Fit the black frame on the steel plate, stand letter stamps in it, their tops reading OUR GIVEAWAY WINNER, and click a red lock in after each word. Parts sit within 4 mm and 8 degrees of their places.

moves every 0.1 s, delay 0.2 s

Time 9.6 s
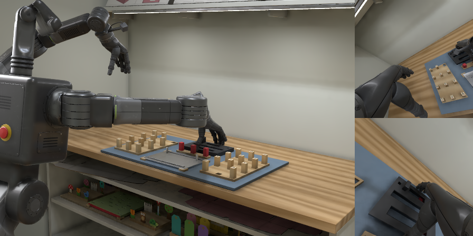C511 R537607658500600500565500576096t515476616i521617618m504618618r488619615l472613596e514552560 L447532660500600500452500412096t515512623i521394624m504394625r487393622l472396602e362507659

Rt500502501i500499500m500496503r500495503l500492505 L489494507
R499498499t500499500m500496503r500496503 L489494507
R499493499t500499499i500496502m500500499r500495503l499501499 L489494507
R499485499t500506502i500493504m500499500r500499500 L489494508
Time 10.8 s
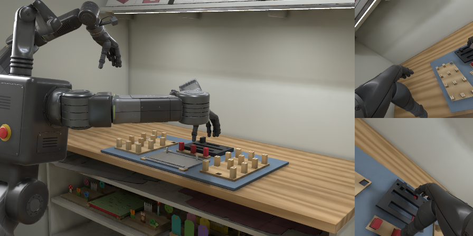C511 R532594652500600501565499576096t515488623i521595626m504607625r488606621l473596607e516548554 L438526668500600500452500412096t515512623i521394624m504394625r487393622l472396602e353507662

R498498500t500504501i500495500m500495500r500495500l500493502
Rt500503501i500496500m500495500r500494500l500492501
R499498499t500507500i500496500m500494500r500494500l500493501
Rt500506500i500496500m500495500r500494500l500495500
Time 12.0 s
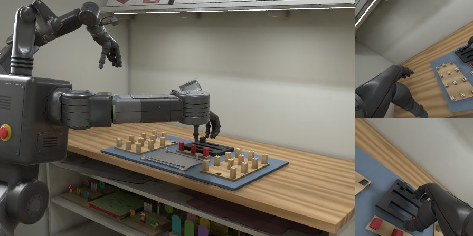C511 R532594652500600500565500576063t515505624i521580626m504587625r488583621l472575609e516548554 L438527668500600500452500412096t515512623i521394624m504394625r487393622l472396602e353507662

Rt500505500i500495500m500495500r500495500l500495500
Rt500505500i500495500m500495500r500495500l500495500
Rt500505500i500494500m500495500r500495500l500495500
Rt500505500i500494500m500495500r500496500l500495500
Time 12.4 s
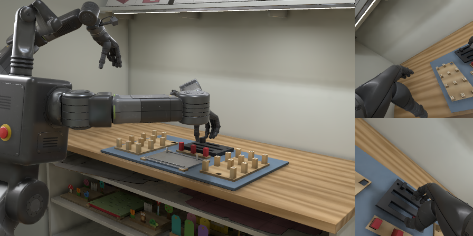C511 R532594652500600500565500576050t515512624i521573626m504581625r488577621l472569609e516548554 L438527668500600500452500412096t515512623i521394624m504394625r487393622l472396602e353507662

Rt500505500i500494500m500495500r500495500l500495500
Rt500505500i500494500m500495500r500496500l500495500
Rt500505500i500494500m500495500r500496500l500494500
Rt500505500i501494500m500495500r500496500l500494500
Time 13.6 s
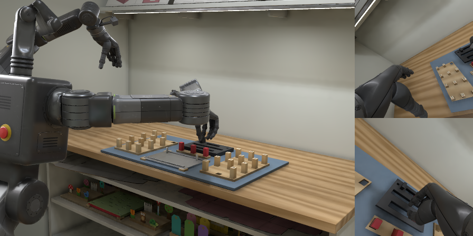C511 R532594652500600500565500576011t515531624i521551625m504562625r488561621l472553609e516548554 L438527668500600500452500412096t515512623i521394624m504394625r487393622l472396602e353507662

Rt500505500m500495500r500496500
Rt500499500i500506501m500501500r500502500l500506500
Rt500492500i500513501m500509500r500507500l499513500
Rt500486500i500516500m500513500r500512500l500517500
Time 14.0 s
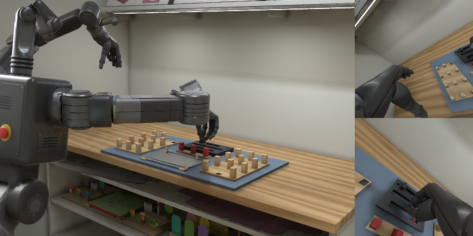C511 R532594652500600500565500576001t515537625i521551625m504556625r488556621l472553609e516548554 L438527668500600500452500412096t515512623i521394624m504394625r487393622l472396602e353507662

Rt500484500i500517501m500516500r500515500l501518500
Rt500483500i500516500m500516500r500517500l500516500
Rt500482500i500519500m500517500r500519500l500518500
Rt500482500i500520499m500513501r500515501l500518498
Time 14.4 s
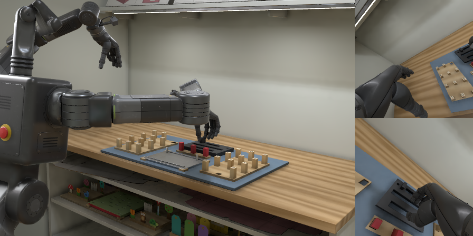C511 R532594652500600500565500576035t515521625i521570626m504572625r488571621l472574610e516548554 L438527668500600500452500412096t515512623i521394624m504394625r487393622l472396602e353507662

Rt500482500i500519500m500515501r500517501l501515495
Rt500487500i500518499m500517500r500517500l501512495
Rt500486497i500514497m500516499r500518498l500515492
Rt500483493i500513494m500520494r500515496l499518489
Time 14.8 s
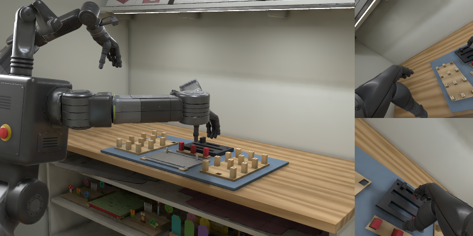C511 R532594652500600500565500576081t515498625i521596626m504592626r488594623l473594607e516548554 L438527668500600500452500412096t515512623i521394624m504394625r487393622l472396602e353507662

Rt500482492i500514492m500518491r500513494l499517488
Rt501482490i500519487m500520487r500518488l498515486
Rt499483488i500516489m500516488r500519486
Rt498489490i500508493
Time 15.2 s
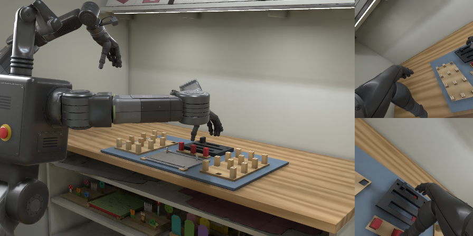C511 R532594652500600500565500576096t515478618i521615619m504616619r488614617l472615595e516548554 L438527668500600500452500412096t515512623i521394624m504394625r487393622l472396602e353507662

Rt499495494i500506495m500505496
hold
R499499500t501502502i500498502m500498502r500497502l500498502
R502499504t501508507i500494505m500492507r500492507l501497503
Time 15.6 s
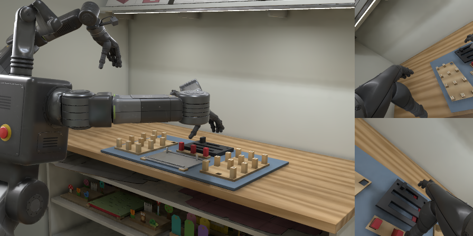C511 R532594652500600500565500576096t514464607i521628609m504630609r488631605l471619590e516548554 L438527668500600500452500412096t515512623i521394624m504394625r487393622l472396602e353507662

R507500510i500494505r500494505
R508501513t500504503i500494504m500494504r500495504
R508503512t500502501i500495504m500496503r500495503
R505505508
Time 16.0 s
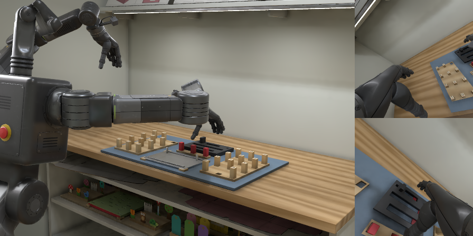C511 R534595655500600500565500576096t515471613i521623613m504623615r488624610l472616594e516548556 L438526668500600500452500412096t515512623i521394624m504394625r487393622l472396602e353507662

R502507503500501499500t500502501
R500509500t500502501
R499512500
R499515500t500501501
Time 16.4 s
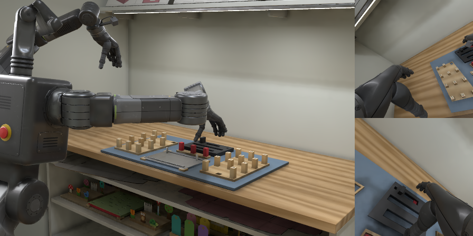C511 R536598658500600500566500575096t515473614i521619616m504620617r488620613l472616594e515549560 L438527668500600500452500412096t515512623i521394624m504394625r487393622l472396602e353507662

R498516500t500498500
R499514499t500500501
R499511499t500501500
R499507499
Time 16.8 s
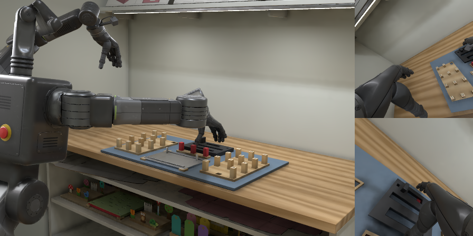C511 R536604658500600500566500575096t515473615i521619616m504620617r488620613l472616594e515552560 L438527668500600500452500412096t515512623i521394624m504394625r487393622l472396602e353507662

hold
hold
hold
R499499500t500502502i500494504m500495503r500497503l500496504
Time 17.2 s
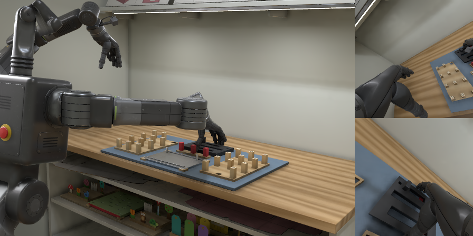C511 R536607658500600500566500575096t515475615i521619616m504620617r488620613l472616594e514554560 L438527668500600500452500412096t515512623i521394624m504394625r487393622l472396602e353507662

R499500500t500504503i500493504
Rt500504503i500493504m500495503r500496503l500495504
Rt500503502i500498501m500495503r500494503l500496503
R498499499t500501500m500495503r500494503l500496503
Rt500497498m500495503r500495503l500496503
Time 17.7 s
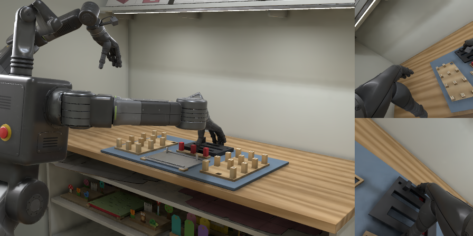C511 R536607658500600500566500575096t515478618i521614620m504614621r488616616l472611598e514554560 L438527668500600500452500412096t515512623i521394624m504394625r487393622l472396602e353507662

Rt500504501i500494502m500499499r500501500l500496503
Rt500511504i500492503m500497500r500499500
Rt500516506i500490504m500496500r500497501
Rt500514504i500490504m500495501r500498501
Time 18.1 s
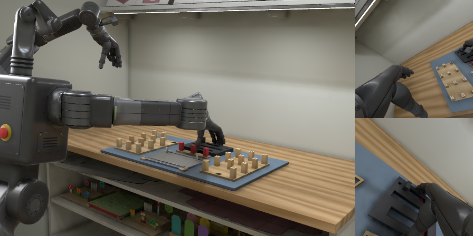C511 R536607658501600500566500575096t515479618i521612620m504612622r488612619l472605602e514554560 L438527668500600500452500412096t515512623i521394624m504394625r487393622l472396602e353507662

Rt500515504i500487505m500493502l500499501
R499497500t500514504r500497501
R499492500t500513503m500492502
R499482500
R499471500e500487500
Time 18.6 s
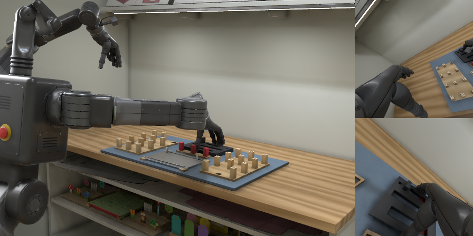C511 R536607658500600500566500575096t515482620i521613621m504612622r488613619l472604603e514554560 L438526668500600500452500412096t515512623i521394624m504394625r487393622l472396602e353507662

R493467493e502485493
R483473481t497511503i499485505e504488482
R474483470e506494471
R469490464e506497466
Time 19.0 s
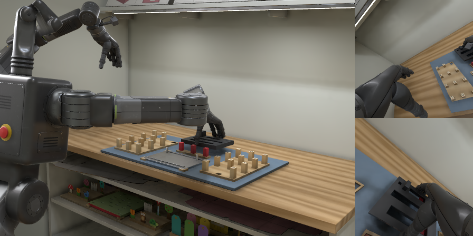C511 R536598657500600500566500575096t516482620i521614620m504612622r488612619l472603603e515549559 L438526668500600500452500412096t515512623i521394624m504394625r487393622l472396602e353507662

R467498461e504500467
R466499461e503500466
R466498462e501500470
R465499461499499501500e500501471
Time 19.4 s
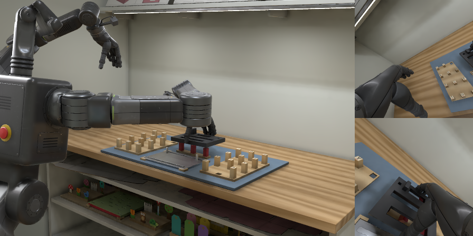C511 R524594643501600500566499575096t516481620i521613621m504612623r488612619l472603603e517548545 L438527668500600500452500412096t515512623i521394624m504394625r487393622l472396602e353507662

R468498464e499500471
R471503467t497512502i500487504e498501477
R477505475
R483508482
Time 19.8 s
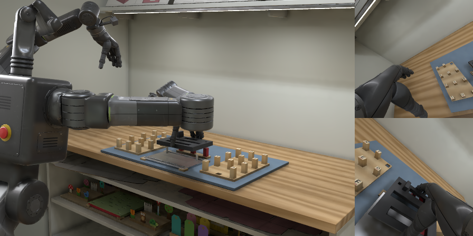C511 R511594628501600500565499576096t515481620i521613621m504612623r488612619l472603603e517548533 L438526668500600500452500412096t515512623i521394624m504394625r487393622l472396602e353507662

R490507489
Rt496509502i500485505m501491502r500496501
hold
hold
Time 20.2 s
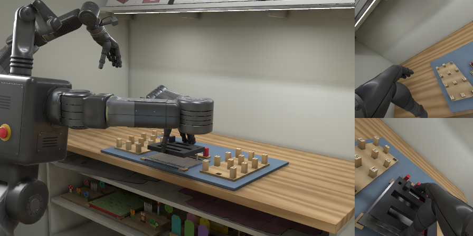C511 R504597620500600500565500576096t516482620i521613620m504612622r488612619l472603603e516549527 L438527668500600500452500412096t515512623i521394624m504394625r487393622l472396602e353507662

hold
R498498499
R498499498501499500500
R499500498501499501500
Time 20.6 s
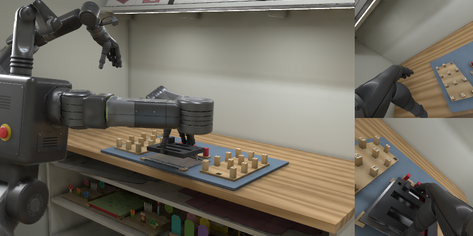C511 R504598620500600500565500576096t514481619i521612621m504612623r488612619l472603603e516549527 L438527668500600500452500412096t515512623i521394624m504394625r487393622l472396602e353507662

R499502498501499501500
R499504499
R498505499t498510502i499487504
R499504500
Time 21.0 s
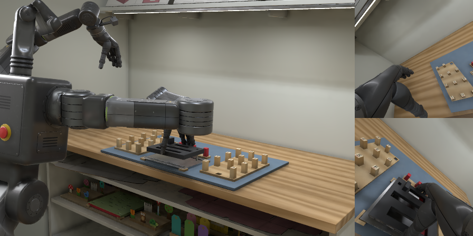C511 R504599619499600501564500577096t514481619i521612621m504612623r488612619l472603603e516549525 L438526668500600500452500412096t515512623i521394624m504394625r487393622l472396602e353507662

R499504500
R499504500
R499504499
R499504499
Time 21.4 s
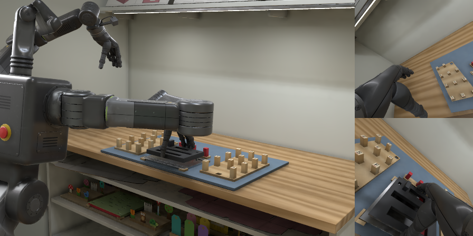C511 R504601619499600501564500577096t515481619i521612621m504612623r488612619l472603603e516550525 L438527668500600500452500412096t515512623i521394624m504394625r487393622l472396602e353507662

R499505500
R498504500
hold
hold
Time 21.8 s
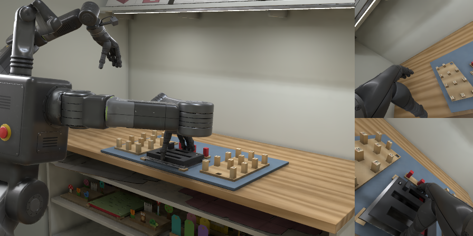C511 R504604619499600501564500577096t515481619i521612621m504612623r488612619l472603603e516551525 L438527668500600500452500412096t515512623i521394624m504394625r487393622l472396602e353507662

Rt499509502i500486505m500491502
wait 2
Rt499505501i500493503m500495501r500498501
Rt499500500i500499500m501500500r500501500
Rt500499499i500501499m500501499r500501499l500501499
Rt500498499i500501499m500502499r500502499l500502499
R499498500t500498499i500502499m500502499r500502498l500503498
R499497500t501497499i500502498m500502498r500503498l500503498
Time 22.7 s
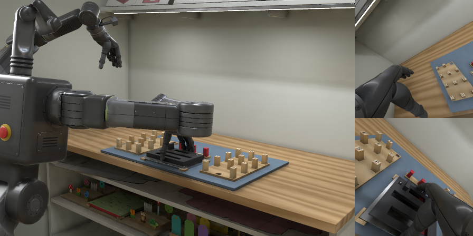C511 R504604619499600501564500577096t515480618i521615620m504613622r488613618l472604602e516551525 L438527668500600500452500412096t515512623i521394624m504394625r487393622l472396602e353507662

R499494500t501494497i500506496m500507495r500506496l501507494
R499489500t500496497i500505496m500506495
R499479500t500498498i500502498m500504497
R499471499t499500499l499505496
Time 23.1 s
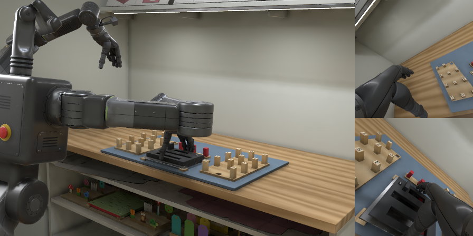C511 R504603619499600501564500577096t516474616i521619616m504619618r488619614l473608600e516551525 L438527668500600500452500412096t515512623i521394624m504394625r487393622l472396602e353507662

R499470499499501499500l499504497
R498474500
R498485500l499504497
R499494500l499504496
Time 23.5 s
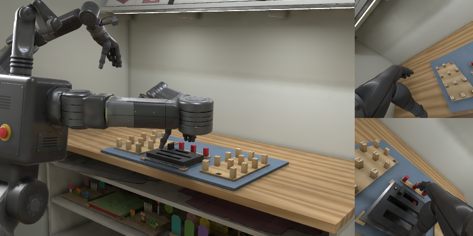C511 R504593619500600500565500576096t515474615i521620615m504621616r488620613l473612597e516548525 L438526668500600500452500412096t515512623i521394624m504394625r487393622l472396602e353507662

Rl499504497
hold
hold
Rm500499500
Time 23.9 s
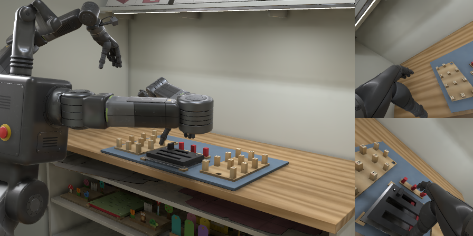C511 R504590619500600500565500576096t515474615i521620615m504621616r488620613l472616593e516548526 L438527668500600500452500412096t515512623i521394624m504394625r487393622l472396602e353507662

Rt500503502i498496503m500485503r500492503l500499501
Rt502507505i496491506m500447494r500457503l500482511
Rt500511507i495488507m501432472r501427478l504443509
Rt499511506i496490505m502447458r502436453l507427481
Rt500507504m502477466r501469457l506449457
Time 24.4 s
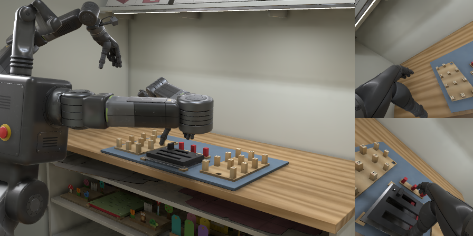C511 R504590619500600500565500576096t515477617i519616618m504596619r487604618l472612597e516548526 L438527668500600500452500412096t515512623i521394624m504394625r487393622l472396602e353507662

Rt500504501r501495478l502481463
Rr501499492l500498482
Rr501499496l501500497
Rr500500498l501500498
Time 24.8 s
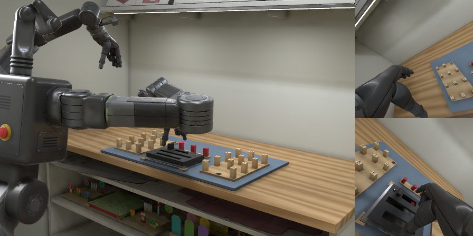C511 R504590619500600500565500576073t515487622i515606623m506544576r489541571l478539566e516548526 L438527668500600500452500412096t515512623i521394624m504394625r487393622l472396602e353507662

Rr500500498l501500498
hold
R498498501t500508502i500489502
R497499505t500513502i500483502
R496499511t500514501i500484501
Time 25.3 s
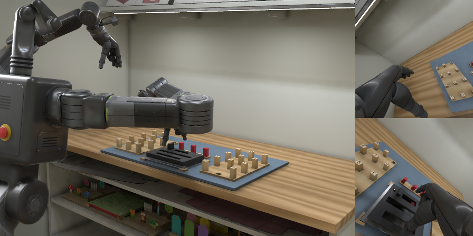C511 R504590619500600500565500576071t515488623i515605624m506544575r490540566l479539560e516548526 L438527668500600500452500412096t515512623i521394624m504394625r487393622l472396602e353507662

R494500517i500487500e502496520
R493499522i500488500
R492499525t500503498i500488500
R492499526t500508500i500488500
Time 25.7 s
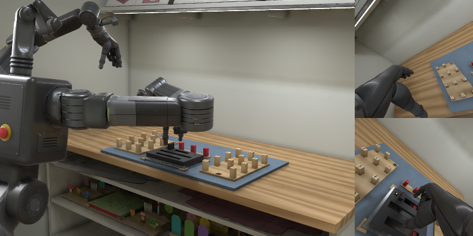C511 R502591624500600500565500576044t515504625i515584625m506544575r490540566l479538560e517547531 L438527668500600500452500412096t515512623i521394624m504394625r487393622l472396602e353507662

R492500525t500512500i500493500
R492499525t500512500i500495500
R492500526500500499500t500510500i500496500
R492500526t500510500i500497500
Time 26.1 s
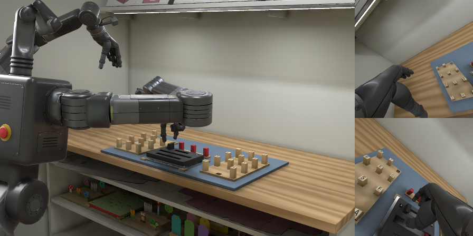C511 R500591635500600500565500576029t515514624i515571625m506543575r490540566l479538560e517547543 L438527668500600500452500412096t515512623i521394624m504394625r487393622l472396602e353507662

R492500526t500502500i500495499m500500499l500501499
R492499526i500499500l500501500
R492499525t500499500
R491500525t501507499i501495499r500500499l500500499e493498525
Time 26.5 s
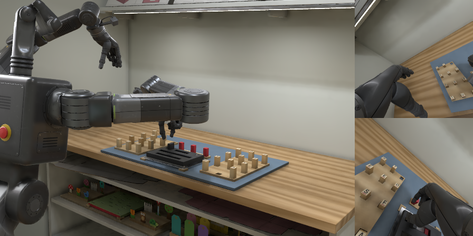C511 R497591646500600499565500576018t515522624i515567625m506543574r490540566l479539559e516547554 L438527668500600500452500412096t515512623i521394624m504394625r487393622l472396602e353507662

R492500526t500501500i499501500m500500501r500500501l500499500e492497525
R492500526t500502500i499500500r500500501
R492501525i499503501l500500501
R492503523
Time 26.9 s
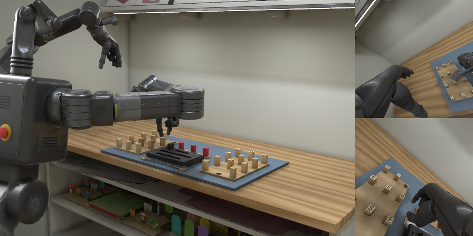C511 R494592657500600500565500576015t515525624i515566625m507543574r490540566l478539559e513546565 L438526668500600500452500412096t515512623i521394624m504394625r487393622l472396602e353507662

R494505517i500501500
R496507509
R498504503
hold
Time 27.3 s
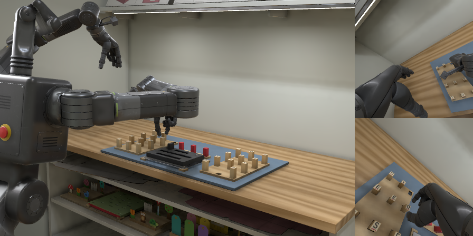C511 R492594665500600499565500576016t515525624i515568625m507543575r490540567l478539560e509547574 L438527668500600500452500412096t515512623i521394624m504394625r487393622l472396602e353507662

hold
R499505499t500501500i500498500
R499511499t500505500i500495500
R499512499
R500506500t499504500i500495500
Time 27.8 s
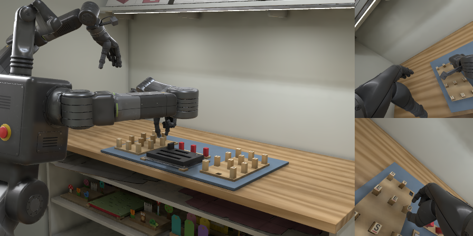C511 R492595666500600500565500576015t515525624i515567625m507543575r490540567l478539560e509548575 L438526668500600500452500412096t515512623i521394624m504394625r487393622l472396602e353507662

Rt500504500i501495500
R499498500i501495500
R498492499t500504500i501495500
R499484499t500502499i500497499m500500499r500500499l501500499
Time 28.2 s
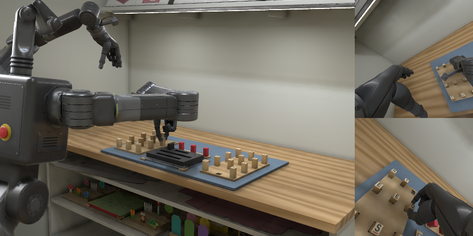C511 R492599666500600500565500576007t515531624i515561626m507543575r490540567l478539560e509550575 L438527668500600500452500412096t515512623i521394624m504394625r487393622l472396602e353507662

R500474498t501507498i501493497m500500498r500500498l501500498
R501468495t501511497i501490496m500500497r500500497l501500497e501484498
R506470481t501511497m500500497r500500497e507486484
R513478465t501512497i502490497m500500497r500500497l501500497e513490467
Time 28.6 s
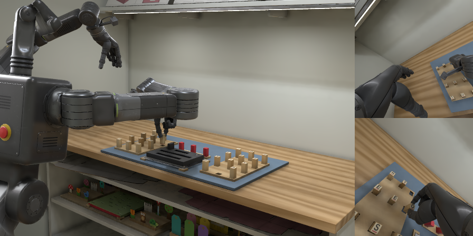C511 R492594666500600500565500576005t515532624i516559625m507544574r490540566l479539559e509548574 L438527668500600500452500412096t515512623i521394624m504394625r487393622l472396602e353507662

R518487453m500500497r500500497
R520495449t501511497m500500497r500500497l500500498
R519499450m500500497r500500497l500500498
R518500452
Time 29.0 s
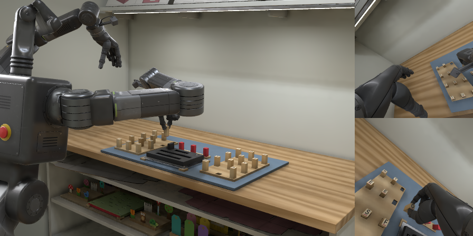C511 R497585654501600500565499576003t515533624i516559625m507544570r490540562l479539555e514543562 L438526668500600500452500412096t515512623i521394624m504394625r487393622l472396602e353507662

R515499460i501489496m500500497r500501497l500501498
R512499468500501500500
R506499482m500500497l500501498
Rr499501499l500501499
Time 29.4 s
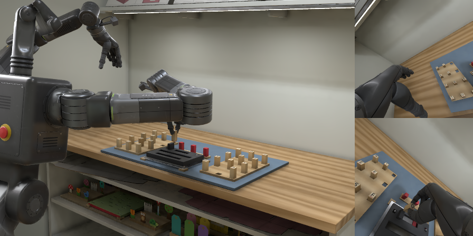C511 R504585634501600500565499576003t515533624i516559625m507544567r490540559l479539553e517545542 L438527668500600500452500412096t515512623i521394624m504394625r487393622l472396602e353507662

R499499500499500500500
Rm500501499r500501499l500501499
hold
R499503499500501500500
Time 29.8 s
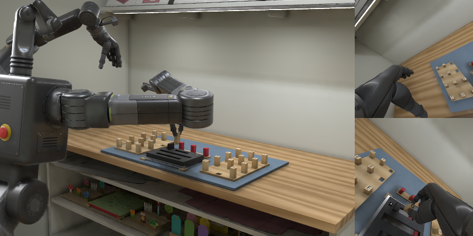C511 R506585630500600500565500576004t515533624i516559625m507544564r490541557l478541551e517546537 L438527668500600500452500412096t515512623i521394624m504394625r487393622l472396602e353507662

R499511499501502499500r500502499
R499517499502502499500
R499518499
R499517500e500503499
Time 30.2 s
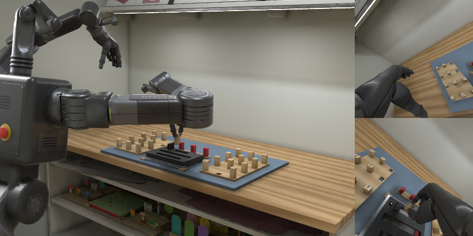C511 R506587630501600500566499575004t515533624i516559625m507545563r490542556l478542551e517546537 L438526668500600500452500412096t515512623i521394624m504394625r487393622l472396602e353507662

R498515500
R498513500
R498510500
R499506500
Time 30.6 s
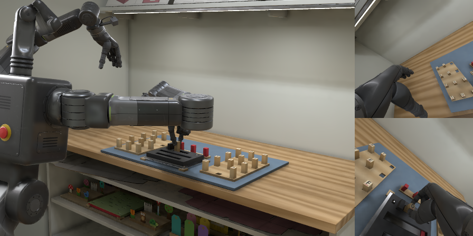C511 R506595630501600502567498574004t515533624i516559625m507545563r490543555l478542551e517548536 L438527668500600500452500412096t515512623i521394624m504394625r487393622l472396602e353507662

hold
hold
hold
Rt501508498i501492498
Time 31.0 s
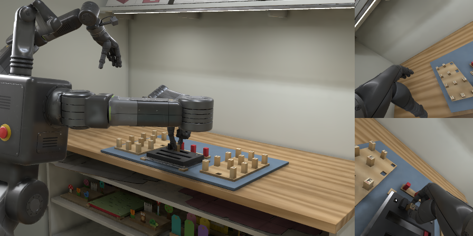C511 R506597630501600502567498574004t515533624i516559625m507545563r490543555l478542551e517549536 L438526668500600500452500412096t515512623i521394624m504394625r487393622l472396602e353507662

R498499500t500503499i500497499
Rt500499500i500501500
Rt500499500i500501500
R499499499t500498500i500502500
R499497499t500498500i499502500
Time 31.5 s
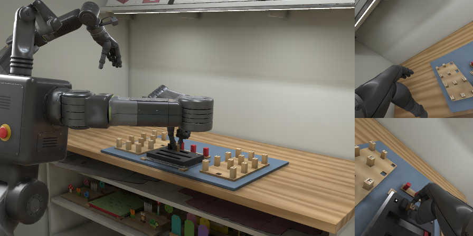C511 R506598630501600502567498574006t515531624i516560625m507545563r490543555l478542551e517549537 L438527668500600500452500412096t515512623i521394624m504394625r487393622l472396602e353507662

R498491499t500495500i499506500m500500502r500499501l500499501
R497486499i500506500m500500504r500499502
R494483501i500505500m500500505r500498506l500499504
R488484504m499499507r500499504l501499504
